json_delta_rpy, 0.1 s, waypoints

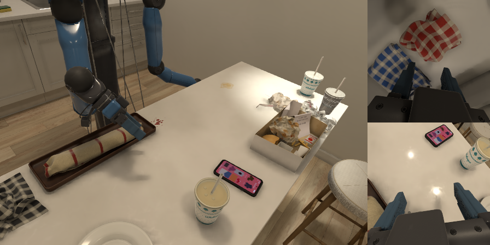R 581 -289 1058, 61 42 -67, 78 -46 42, 94. L 220 474 556, 3 -5 -100, -70 -71 1, 52. Base. Camera 1044 -637 1560, -49 61 -63, 73 68 9

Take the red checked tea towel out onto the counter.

{"right": {"position": {"x": -0.1, "y": 0.0, "z": 0.0}, "rotation": {"roll": 0.1, "pitch": 0.3, "yaw": 0.7}}, "left": {"position": {"x": -1.8, "y": -2.7, "z": -0.2}, "rotation": {"roll": -0.4, "pitch": -0.3, "yaw": -9.0}}, "base": {"forward": -0.2, "left": 0.4, "turn_left": 0.0}}
